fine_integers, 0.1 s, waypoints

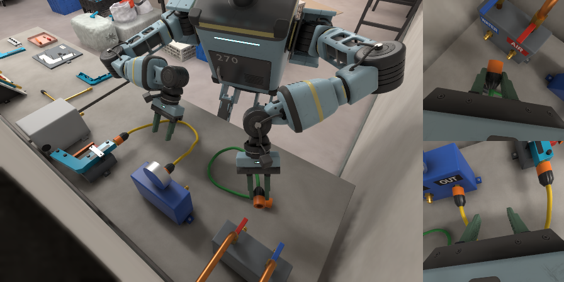R 502 -158 116, 49 -14 -86, -27 -96 0, 58. L 620 232 136, 48 28 -83, 27 -95 -16, 31. Base. Camera 940 237 718, -59 -27 -76, -39 92 -3
50225,-15817,11618,29295,-4027,8104,5772,62024,23165,13616,-27865,-3260,-7834,3077,0,0,0

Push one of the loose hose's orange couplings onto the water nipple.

50271,-15813,11646,29360,-4052,8135,5772,63342,26892,11037,-28124,-563,-8165,0,51,-12,7
